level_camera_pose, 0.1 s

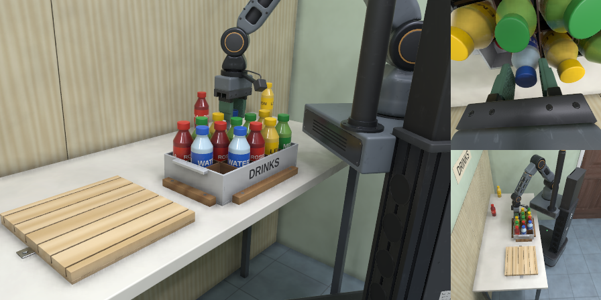R 27 249 1004, 0 100 0, -65 0 -76, 40. Base. Camera 388, 1 33 94, 100 -4 0
R507562501500600500435500424040 B500500500

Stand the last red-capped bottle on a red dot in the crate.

R507559501500600500435500424048
